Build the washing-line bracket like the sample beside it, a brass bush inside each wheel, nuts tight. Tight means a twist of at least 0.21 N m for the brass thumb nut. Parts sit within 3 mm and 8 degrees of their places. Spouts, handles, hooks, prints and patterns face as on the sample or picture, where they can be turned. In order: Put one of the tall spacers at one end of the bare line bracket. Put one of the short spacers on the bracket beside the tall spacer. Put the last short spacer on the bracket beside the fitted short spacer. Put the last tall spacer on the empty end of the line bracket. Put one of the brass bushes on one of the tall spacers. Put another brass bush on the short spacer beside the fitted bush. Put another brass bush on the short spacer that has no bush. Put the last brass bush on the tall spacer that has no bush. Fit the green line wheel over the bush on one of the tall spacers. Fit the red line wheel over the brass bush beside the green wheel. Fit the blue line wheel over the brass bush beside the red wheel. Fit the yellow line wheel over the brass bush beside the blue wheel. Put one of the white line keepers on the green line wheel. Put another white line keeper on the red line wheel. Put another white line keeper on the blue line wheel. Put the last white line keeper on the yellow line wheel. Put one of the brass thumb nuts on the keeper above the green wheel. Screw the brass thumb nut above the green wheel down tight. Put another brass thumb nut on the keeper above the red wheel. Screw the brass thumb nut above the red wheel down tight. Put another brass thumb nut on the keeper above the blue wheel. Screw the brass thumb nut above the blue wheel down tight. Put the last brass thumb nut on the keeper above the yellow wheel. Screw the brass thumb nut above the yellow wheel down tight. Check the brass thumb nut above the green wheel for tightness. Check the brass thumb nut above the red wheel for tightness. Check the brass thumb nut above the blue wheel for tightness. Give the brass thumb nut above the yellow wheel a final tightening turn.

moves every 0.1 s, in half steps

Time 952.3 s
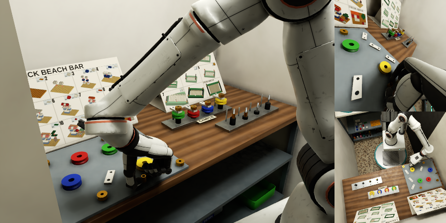C524 R488623402499600498562502579008t524546654i525588657m509562605r486557594l470556584e553495359

Ri501494499
Rt500502500i501494499
Rt500502500i501494500
Rt500499500i500499500
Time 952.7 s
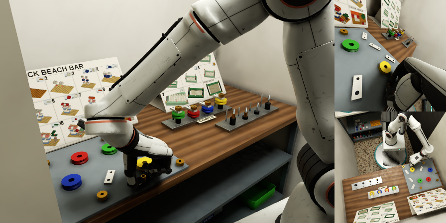C524 R488623402499600498562502579001t524549655i526582657m509562605r486557594l470556584e553495359

Rt500501498i500499498m500500498r500500498l500500498
Rt501504497i501497497m500499495r500500496l501500496
R502500501i501496497r500500496
Rt501505498i501495498m500500495r500500496l501501496
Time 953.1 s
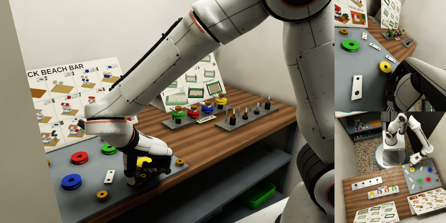C524 R488623402499600498562502579000t524550653i526581656m509561601r486557590l470556581e553495359

Rt501505499m500500495r500500496l501501496
Rr500500496
Rm500500496r500501496l500501497
Ri501495498m500500496r500501496l500501497
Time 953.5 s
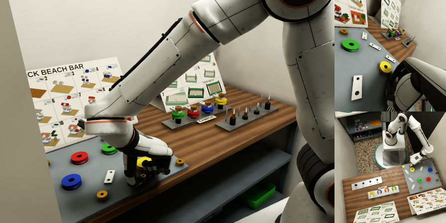C524 R488623402499600498562502579000t524550654i526581656m509561596r486557586l470557577e553495359

Rt501505498m500500496r500501496l500501497
R502498501m500501496r499501496l500501497
hold
Rm500502498r499502498l500501498
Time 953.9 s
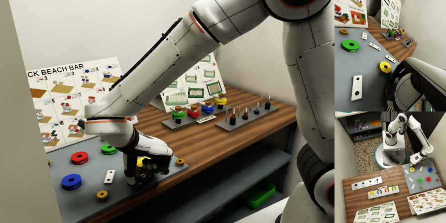C524 R488623402499600498562502579000t524550654i527581656m509562591r486558581l469559573e553495359

hold
hold
R502486501m500501499r500502499
R504470502
R509446508
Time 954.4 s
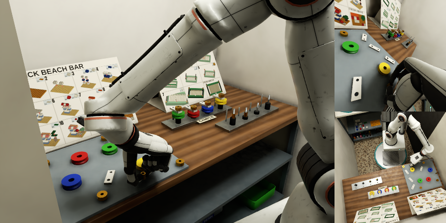C524 R488620403499600499562502579001t524550654i527581656m509564589r486560579l469559572e555494359

R519428517
R536422533
R552430551501498498500
R566448563
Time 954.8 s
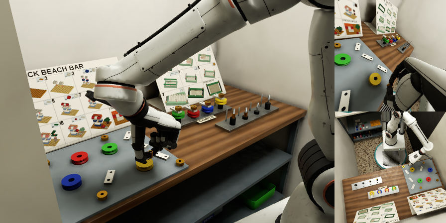C524 R495604410499600498561502579001t524550654i527581656m509564589r486561579l469559572e568490358

R575464569503498499500
R579478575503498497500
R579488575503498497500
R580496576503498497500
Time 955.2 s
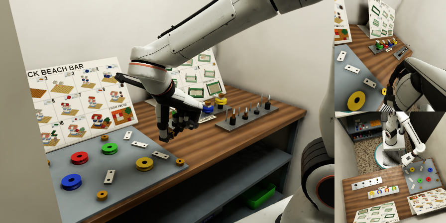C524 R512599425499600498559502580001t524550654i527581656m509564589r486561579l469559572e580488356

R582498577503498497500
R580498578503498497500
R580498578505498498500
R580500576
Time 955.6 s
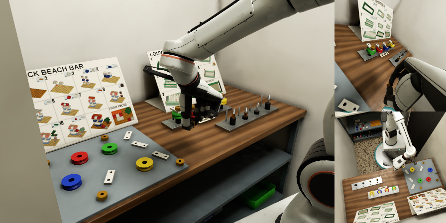C524 R529599442499600499558502582001t524550654i527581656m509564589r486561579l469559572e585488354

R580500576505498498500
R580500576
R580500576504498495500
R580500576
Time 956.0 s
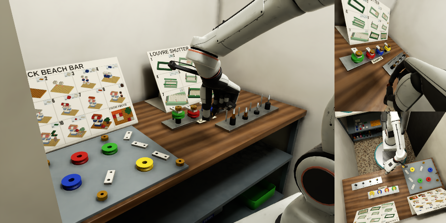C524 R546599459500600499556501583001t524550654i527581656m509564589r486561579l469559572e586488354

R579498575505500498500
R580500576505498498500
R580500576
R580498578505498498500
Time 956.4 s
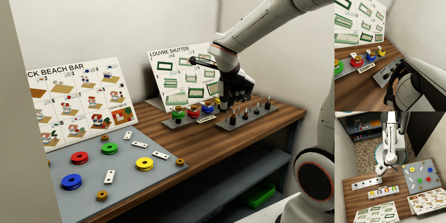C524 R563599476500600500555500584001t524550654i527581656m509564589r486561579l469559572e584488359

R580498576
R580500576503498497500
R579500575
R580500576505498498500
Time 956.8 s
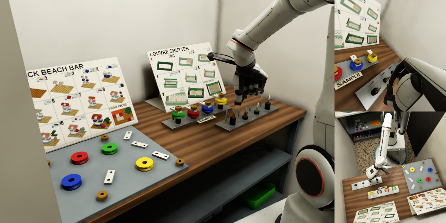C524 R580599493501600500553499585001t524550654i527581656m509564589r486561579l469559572e583490370

R580500576506498496500
R580500576
R579502575
R569516567
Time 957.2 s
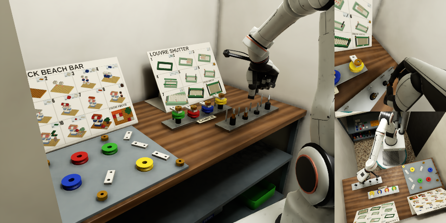C524 R597599509502600502552498585001t524550654i527581656m509564589r486561579l469559572e586493383

R557530555505498498500t502505499i500495498
R536538533
R516534513503500499500
R503520503
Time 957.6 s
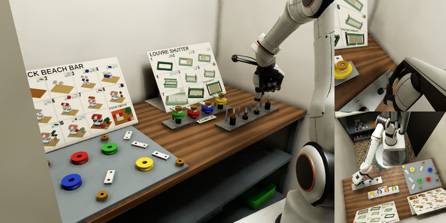C524 R605607517502600502551497586001t525550654i526581656m509564589r486561579l469559572e588497392

hold
hold
hold
hold
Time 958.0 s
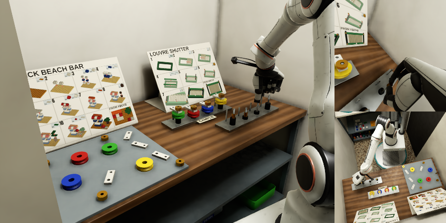C524 R605607518502600503552496586001t525550654i526581656m509564589r486561579l469559572e588497392

hold
R499498497
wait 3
R500500496
R501504494
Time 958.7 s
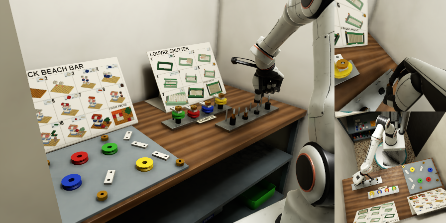C524 R605608517502600503552496586001t525550654i526581656m509564589r486561579l469559572e588497392

R502508496
R502508496
R502508496
R501506498
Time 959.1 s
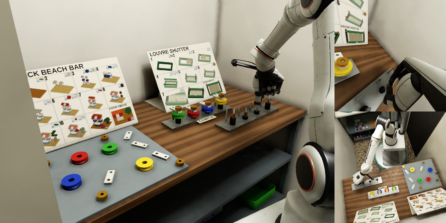C524 R606610517502600503552496586001t525550654i526581656m509564589r486561579l469559572e588497393

R501506498
R499508497
R499510497
R501510498
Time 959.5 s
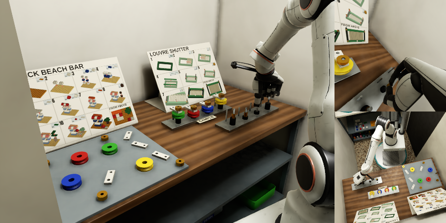C524 R605612517502600503552496586001t525550654i526581656m509564589r486561579l469559572e588498394

R501508498
R501508498
R498508499
R498508499
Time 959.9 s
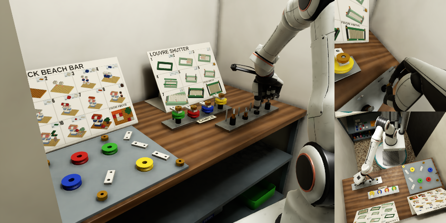C524 R605614517502600503552496586001t525550654i526581656m509564589r486561579l469559572e588499395

R501508498
R501508498
R501508498
R499510497
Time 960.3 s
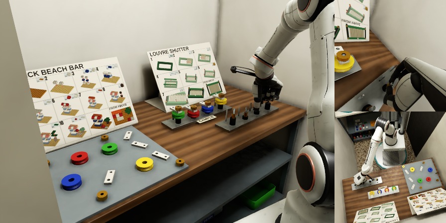C524 R606617517502600503552496586001t525550654i526581656m509564589r486561579l469559572e588499396

R499510497
R501508498
R501508498
R501508498
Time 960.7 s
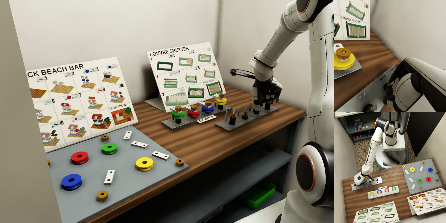C524 R606619517502600503552496586001t525550654i526581656m509564589r486561579l469559572e588500397

R499504497
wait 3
R501500498
R501502498
hold
hold
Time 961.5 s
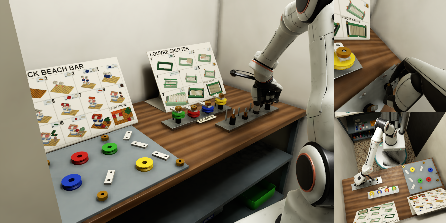C524 R606620517502600503552496586001t525550654i526581657m509564589r486561579l469559572e588500397

Rt500502499i500497499
Rt500500501i500499500
Rt500499500i500501500
Rt500498500i500502500
Rt500498500i500502500
Rt500497500i499503500
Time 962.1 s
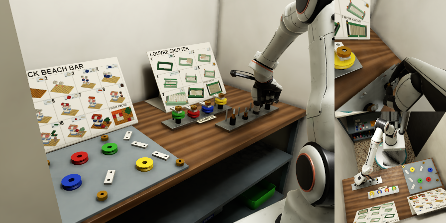C524 R606620517502600503552496586004t525548654i526583657m509564589r486561579l469559572e588500397

Rt500497500i499504500
Rt500498500i499504500m500499504r500499502l500499502
Rm500498509r500495505l501497507
Ri500501500m500497511r500497508l500498505
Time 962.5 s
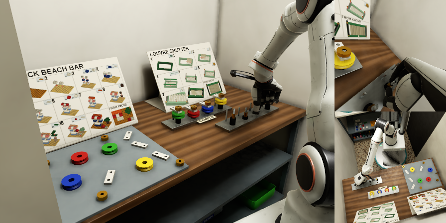C524 R606620517502600503552496586008t525545654i525587657m509562596r486557583l469557576e588500397

Rm500499510r500499505l501497505
Rm500500507r500500503l501499506
Rm500500503r500500503
Rm499501502l500501504
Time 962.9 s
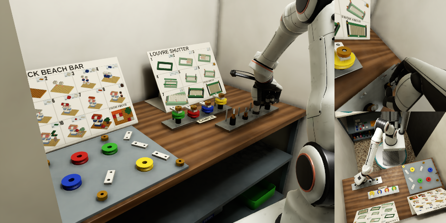C524 R606620517502600503552496586008t525545654i525588657m509561604r486557589l470555583e588500397

Rr500500503l500500502
R499488497m500501502r500500503
R499470497m500500501r500500503l501500501
R501444498r500500503
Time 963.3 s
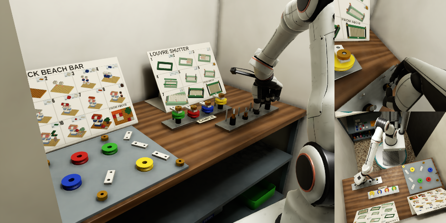C524 R605616517502600503552496586008t525545654i525588657m509562605r486557592l470555584e588499396

R501418498
R482414486500496500500t500499500i500501499
R453428469499488502500
R427458453498482504500i500501500
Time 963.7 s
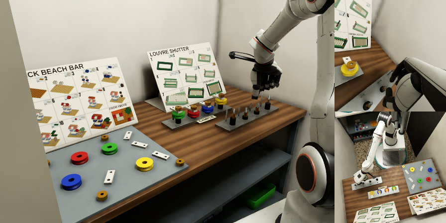C524 R599600513501600504547496588009t525545654i525589656m509562605r486557594l470556585e587494386

R414480448500478504500
R409496443500478504500
R406500440499478506500
R406502440499478506500
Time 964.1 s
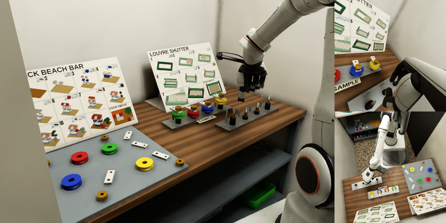C524 R579598501498600505532496595009t525545654i525589657m509562605r486557594l470556585e585490373

R408502441499478506500
R407502443497480507500
R405502442497480507500
R405502442499478506500
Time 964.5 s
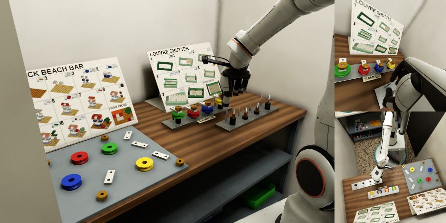C524 R558599488494600504517497599009t525545654i525589657m509562605r486557594l470556585e584489364

R408500441499478506500
R407502443497478507500
R405502442497478507500
R407502443497478507500
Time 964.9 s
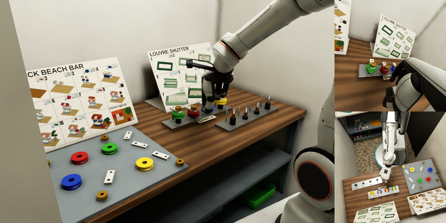C524 R538599476491600503501497600009t525545654i525589657m509562605r486557594l470556585e585488357

R405502442497478507500
R405502442497478507500
R405500442497478507500
R407502443497478507500
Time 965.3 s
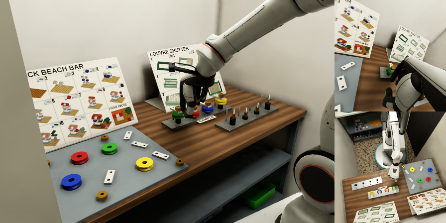C524 R518598463487599500485498599009t525545654i525589657m509562605r486557594l470556585e585488354

R403502441495478507500
R405502442495478507500
R407502443497478507500
R407502443497478507500
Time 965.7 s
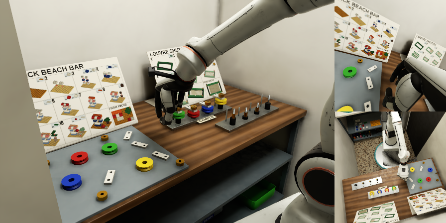C524 R497599451484599496469499595009t525545654i525589657m509562605r486557594l470556585e584488355

R407500443495478507500
R406500444496478505500
R405500444496478505500
R405500442495478507500
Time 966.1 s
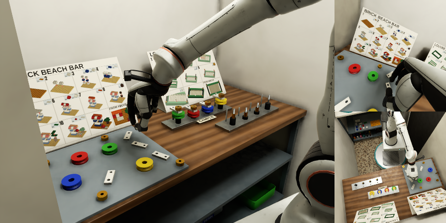C524 R476599438483598491454501589009t525545654i525589657m509562605r486557594l470556585e579488359

R409500443497480507500
R407500443497480507500
R405500442495478507500
R406502444495478507500
